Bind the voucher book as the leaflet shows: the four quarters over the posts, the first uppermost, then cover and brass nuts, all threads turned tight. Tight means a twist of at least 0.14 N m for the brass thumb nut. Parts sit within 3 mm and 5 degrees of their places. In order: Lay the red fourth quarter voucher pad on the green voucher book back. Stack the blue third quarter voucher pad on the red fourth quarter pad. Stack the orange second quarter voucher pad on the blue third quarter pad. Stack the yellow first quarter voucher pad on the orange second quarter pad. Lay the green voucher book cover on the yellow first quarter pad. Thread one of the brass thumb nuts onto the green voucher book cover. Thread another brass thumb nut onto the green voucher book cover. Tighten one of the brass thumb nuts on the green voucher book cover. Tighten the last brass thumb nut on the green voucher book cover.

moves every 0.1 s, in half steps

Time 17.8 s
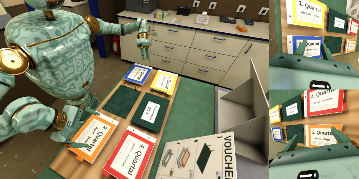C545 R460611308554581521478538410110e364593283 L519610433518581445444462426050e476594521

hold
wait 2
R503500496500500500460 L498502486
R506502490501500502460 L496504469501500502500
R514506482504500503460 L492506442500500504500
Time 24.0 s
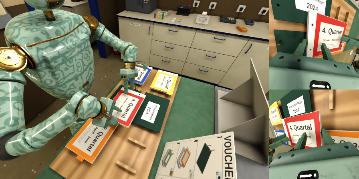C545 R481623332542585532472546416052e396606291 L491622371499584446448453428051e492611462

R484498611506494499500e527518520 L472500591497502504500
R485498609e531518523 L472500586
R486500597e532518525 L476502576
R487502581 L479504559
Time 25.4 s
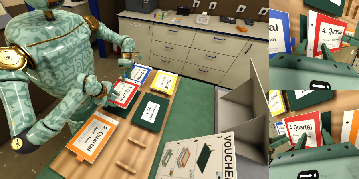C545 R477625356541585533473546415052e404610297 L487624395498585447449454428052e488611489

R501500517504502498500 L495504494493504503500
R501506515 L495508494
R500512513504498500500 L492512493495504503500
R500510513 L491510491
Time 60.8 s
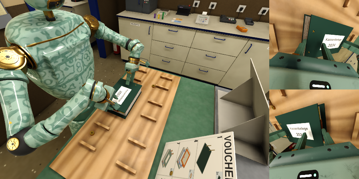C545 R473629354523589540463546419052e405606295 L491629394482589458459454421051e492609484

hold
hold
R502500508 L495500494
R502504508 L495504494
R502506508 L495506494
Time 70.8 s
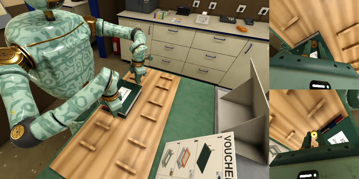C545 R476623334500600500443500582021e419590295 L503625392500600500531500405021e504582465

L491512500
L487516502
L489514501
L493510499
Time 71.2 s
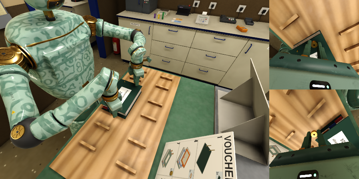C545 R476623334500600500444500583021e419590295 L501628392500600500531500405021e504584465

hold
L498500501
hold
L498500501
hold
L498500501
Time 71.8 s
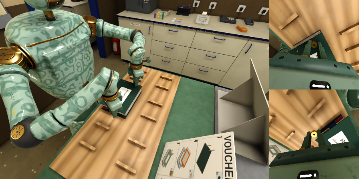C545 R476623334500600500444500583021e419590295 L501629392500600500531500405021e504584465

L499502503
L501508502
L500512500
L498510501
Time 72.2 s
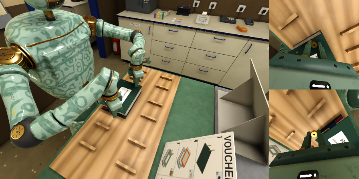C545 R476623334500600500444500583021e419590295 L501631392500600500531500405021e503585465

L499508503
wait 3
L498502501
L498500501
L498498501
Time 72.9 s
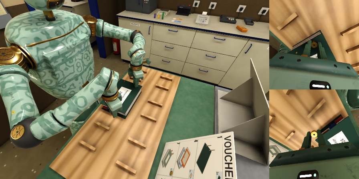C545 R476623334500600500444500583021e419590295 L501631392500600500532500405021e503586465

L498496501
hold
hold
L498498501500516500500
L498500501500536500500e496516497
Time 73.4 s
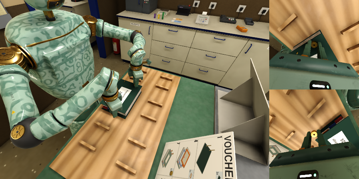C545 R476623334500600500444500583021e419590295 L501631392500600500523500403021e503586465

L498502501500566500500
L498502501500592500500e492528493
L498502501502608499500
L498502501500610500500e489534490
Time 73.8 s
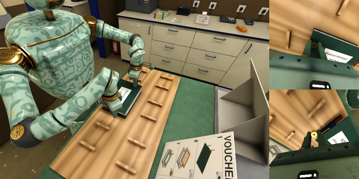C545 R476623334500600500444500583021e419590295 L501631392500600500457500410021e502591464

L496502502501610502500
L496502502501610502500
L496502502501608502500
L498502501500608500500e496508495
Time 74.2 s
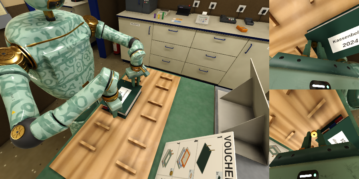C545 R476623334500600500444500583021e419590295 L501631392500600500405500469021e500597462

L498502501500610500500e500500500
L498502501501610502500
L496502502501608502500e499502498
L496502502500608500500e501496502
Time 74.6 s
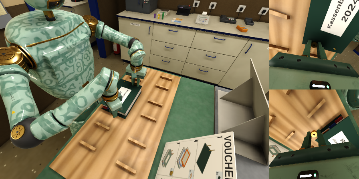C545 R476623334500600500443500583021e419590295 L501631392500600500412500548021e500597462

L496502502500610500500e501496502
L496502502501608502500
L496502502501608502500e499504498
L498502501501608502500e503496501
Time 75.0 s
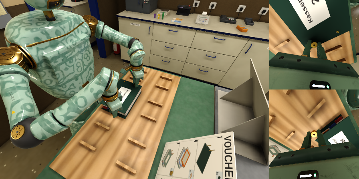C545 R476623334500600500444500583021e419590295 L501631392500600500475500597021e500597462

L498502501501608502500e503496501
L498502501501608502500e500502500
L496502502501608502500e498502501
L496502502500608500500e498500501
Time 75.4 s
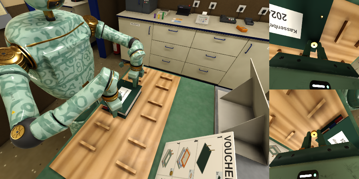C545 R476623334500600500444500583021e419590295 L501631392500600500553500585021e500597462

L498502501500610500500e501500502
L498502501501610502500e500502500
L498502501501610502500e500502500
L498500501501610502500e500500500
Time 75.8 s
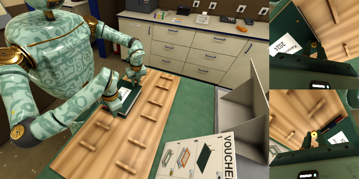C545 R476623334500600500443500583021e419590295 L501631392500600500598500519021e500597462

L498500501501610502500e500500500
L498500501501608502500
L496502502501608502500
L496502502501602502512
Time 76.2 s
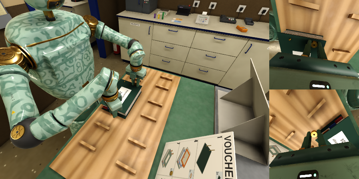C545 R476623334500600500444500583021e419590295 L501631392501600500582500442025e499599461

L496502502501566502500
L498500501500524500500
L500498500
L500498500500500500500
hold
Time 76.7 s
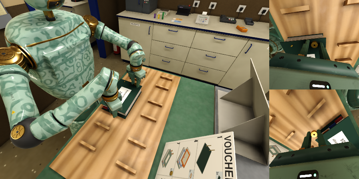C545 R476623334500600500444500583021e419590295 L501631392500600500568500427033e498601461

hold
L500500500500454500500
L500500500500408500500
L500498500499390498500
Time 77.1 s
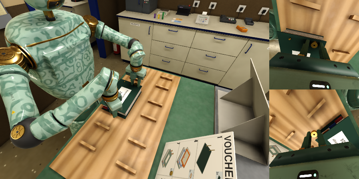C545 R476623334500600500444500583021e419590295 L501631392500600500593500463033e499598462

L498498501499388498500
L498496501499388498500
L500496500500392500500e508472507
L500498500498390501500
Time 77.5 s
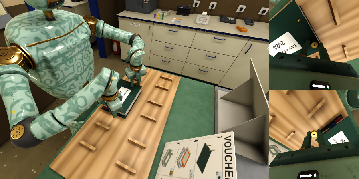C545 R476623334500600500444500583021e419590295 L501631392500600500590500544033e502591463

L500500500500388500500
L500498500499390498500
L500496500499390498500
L498498501500390500500
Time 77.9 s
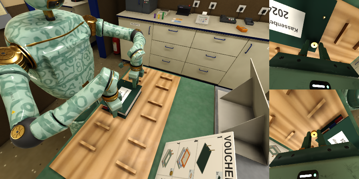C545 R476623334500600500444500583021e419590295 L501631392500600500528500596033e504584465

L498498501500388500500e505476502
L500498500500390500500
L500498500498392501500
L500498500498388501500
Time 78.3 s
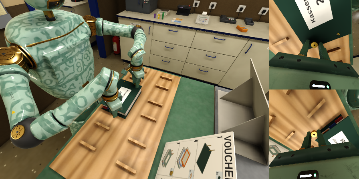C545 R476623334500600500443500582021e419590295 L501631392500600500448500585033e505578465

L498498501500390500500
L498498501500390500500
L497498499500388500500
L499498498500390500500
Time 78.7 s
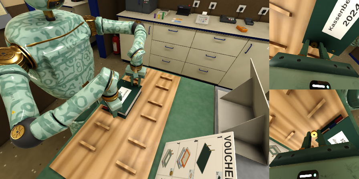C545 R476623334500600500444500583021e419590295 L501631392500600500402500519033e505571465

L499498498500390500500
L500498500498390501500
L498498501498390501500
L498498501498390501500
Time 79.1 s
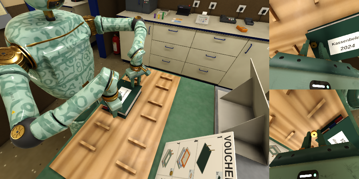C545 R476623334500600500444500583021e419590295 L501631392500600500420500440033e505565465

L499498498501390502500
L500498500501390502500
L498498501498388501500e497476495
L498498501498390501500
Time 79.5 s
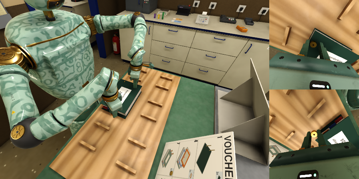C545 R476623334500600500444500583021e419590295 L501631392500600500490500400033e505558463

L499498498498396501482
L499498498500434500500
L497498499500474500500
hold
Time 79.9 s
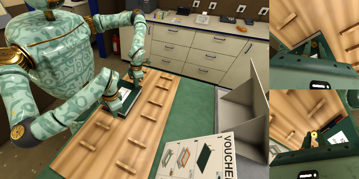C545 R476623334500600500444500583021e419590295 L501631392500600500531500405021e504554462

hold
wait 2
L498500501500546500500
L498500501500592500500
L498500501500610500500
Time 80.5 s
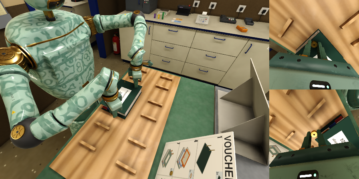C545 R476623334500600500444500583021e419590295 L501631392500600500499500400021e505557463

L498500501500612500500
L498500501500610500500
L498500501500610500500
L499500503500610500500
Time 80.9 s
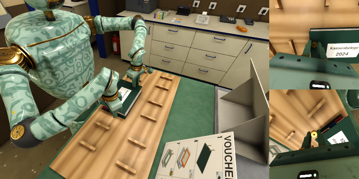C545 R476623334500600500444500583021e419590295 L501631392499600500425500434021e505564464

L499500503499608498500
L497500504499608498500
L497500504502612499500
L499500503502612499500
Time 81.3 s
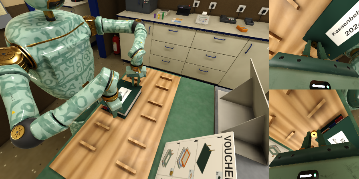C545 R476623334500600500444500583021e419590295 L501631392500600500400500510021e505570465

L499500503502610499500
L499502503500608500500
L499502503500612500500e496536497
L499502503500612500500
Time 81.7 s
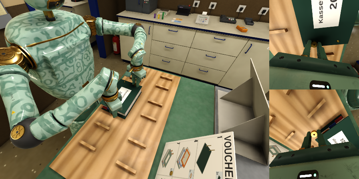C545 R476623334500600500444500583021e419590295 L501631392499600500440500580021e505576465

L497502504500610500500
L497502504500610500500
L497502504500610500500
L497502504500612500500
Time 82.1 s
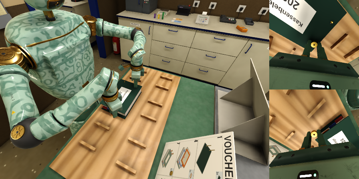C545 R476623334500600500444500583021e419590295 L501631392500600500518500598021e504582465

L497502504500610500500e492536497
L497502504500610500500
L497502504500610500500
L497502504500610500500
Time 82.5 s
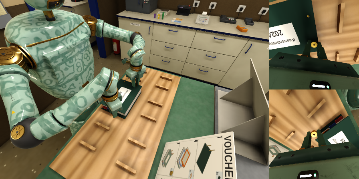C545 R476623334500600500444500583021e419590295 L501631392500600500585500553021e503589464

L497502504500610500500e489536492
L497504504503610501500
L499504503503610501500
L499504503501610502500
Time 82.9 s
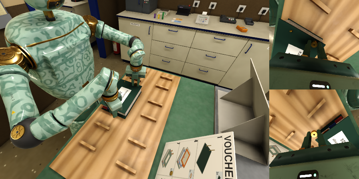C545 R476623334500600500443500582021e419590295 L501631392500600500597500474021e500595462

L499504503500602500512e485536492
L499504503500566500500
L499504503501526502500
L498500501
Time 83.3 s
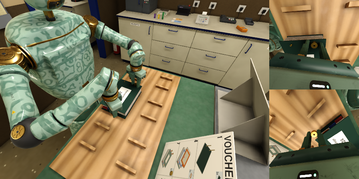C545 R476623334500600500443500582021e419590295 L501632392500600500572500430033e498600461

hold
hold
hold
hold
hold
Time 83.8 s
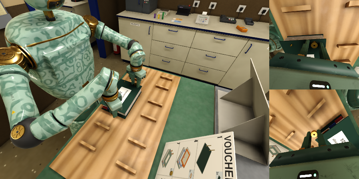C545 R476623334500600500444500583021e419590295 L501632392500600500572500430033e498600461

L498498501499454498500
L498498501499408498500
L500498500500390500500e511470508
L500498500500388500500
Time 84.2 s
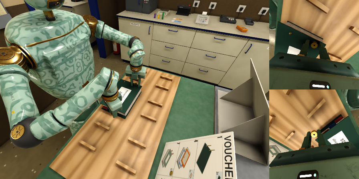C545 R476623334500600500444500583021e419590295 L501631392500600500599500488033e500595463

L500498500499388498500
L500498500499390498500
L500498500500390500500
L498498501500388500500e509474505
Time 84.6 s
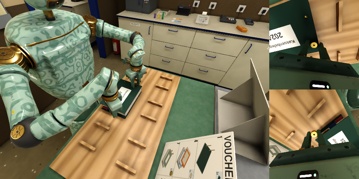C545 R476623334500600500444500583021e419590295 L501632392500600501575500566033e503588464

L498498501500388500500
L500498500500390500500
L500496500499390498500
L497498499499390498500
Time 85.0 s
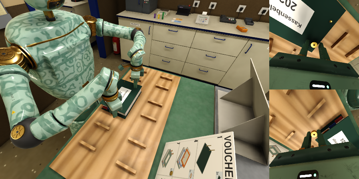C545 R476623334500600500443500583021e419590295 L501631392500600500502500600033e504582465

L500498500500388500500
L500498500498388501500
L500498500498390501500
L498498501500390500500e502478499
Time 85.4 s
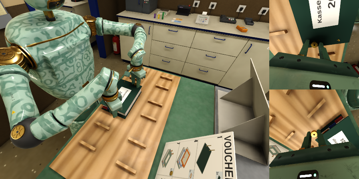C545 R476623334500600500444500583021e419590295 L501632392500600500427500569033e505575465

L498498501500388500500
L497498499500390500500
L499498498500390500500
L499498498500388500500
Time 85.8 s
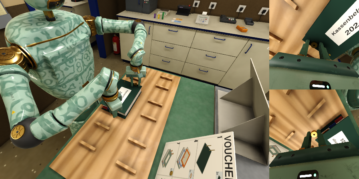C545 R476623334500600500444500583021e419590295 L501632392500600500400500492033e505569465

L500498500498388501500
L500498500498388501500
L498498501498390501500
L498496501500390500500
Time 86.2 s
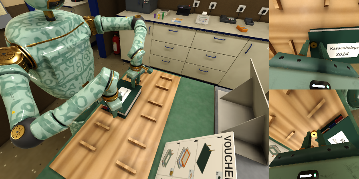C545 R476623334500600500444500583021e419590295 L501632392500600500439500421033e505563464

L500498500501390502500
L499498498499388503500
L497498499498390501500
L498498501500396500482
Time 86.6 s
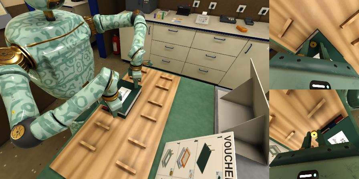C545 R476623334500600500444500583021e419590295 L501632392500600500517500401033e504556462

L500498500500434500500
L500500500500472500500
hold
hold
L498500501500502500493
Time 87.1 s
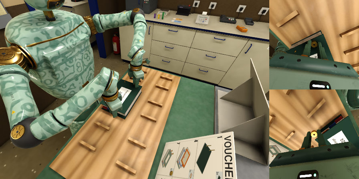C545 R476623334500600500444500583021e419590295 L501632392500600500538500407021e504553462

L497500499500502500504
hold
hold
L498500501500546500500
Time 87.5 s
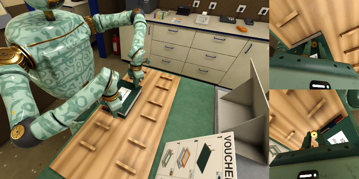C545 R476623334500600500444500583021e419590295 L501632392500600500534500406021e504553461

L498500501500592500500
L498500501500610500500
L498500501500610500500
L498500501500612500500
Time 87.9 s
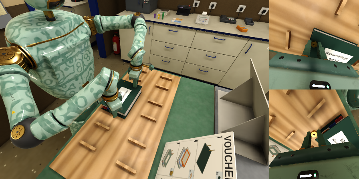C545 R476623334500600500444500583021e419590295 L501631392500600500455500411021e505559463

L498500501500610500500
L498500501500610500500
L498502501500610500500
L498502501500612500500
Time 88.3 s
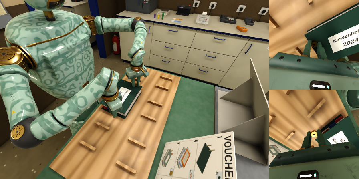C545 R476623334500600500444500583021e419590295 L501631392500600500404500474021e505566465

L498502501500612500500e500538504
L498502501500610500500
L498502501500610500500
L496502502500610500500
